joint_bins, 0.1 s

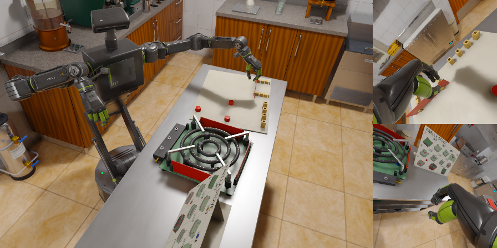R joints 129 67 -96 115 89 -86 48, 440 -282 1167, 0 0 -100, 100 0 0, 24, tips 15 28 125, 23 66 125, 6 66 125, -10 40 66, -22 39 59. L joints 84 83 -68 67 79 -65 6, 476 663 1046, 4 2 -100, -92 -38 -4, 14, tips 15 -32 124, 24 -62 125, 6 -62 125, -10 -40 66, -22 -39 60. Torso joints 408. Base. Camera 1362 -596 1948, -58 49 -65, 63 78 3

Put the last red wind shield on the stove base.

128 128 128 128 128 128 128 64 128 128 128 128 128 128 128 128 128 128 128 128 128 128 128 127 126 130 111 127 130 123 37 128 128 128 128 128 128 128 128 128 128 128 128 128 128 128 128 128 128 128
